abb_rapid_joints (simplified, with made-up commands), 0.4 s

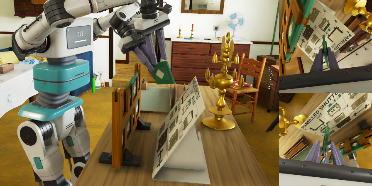R joints 116 27 -96 68 -64 87 74, 572 -114 347, 14 27 -95, -50 -81 -31, 38. L joints 121 8 -105 102 -112 66 -116, 541 -76 302, 72 -19 -67, 50 81 31, 17. Torso joints 386. Base. Camera 914 -1184 546, -35 89 -29, 93 37 3
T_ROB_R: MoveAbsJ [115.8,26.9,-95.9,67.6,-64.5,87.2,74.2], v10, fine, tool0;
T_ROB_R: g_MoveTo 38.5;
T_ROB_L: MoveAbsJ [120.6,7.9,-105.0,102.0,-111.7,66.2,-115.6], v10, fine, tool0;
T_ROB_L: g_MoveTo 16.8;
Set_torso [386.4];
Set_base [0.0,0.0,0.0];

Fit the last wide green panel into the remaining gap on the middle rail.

T_ROB_R: MoveAbsJ [112.8,26.3,-96.6,68.3,-65.6,84.3,74.5], v100, fine, tool0;
T_ROB_L: MoveAbsJ [120.6,7.9,-105.0,102.1,-111.8,66.2,-115.4], v10, fine, tool0;
T_ROB_L: g_MoveTo 0.0;
Set_base [0.0,0.1,0.0];
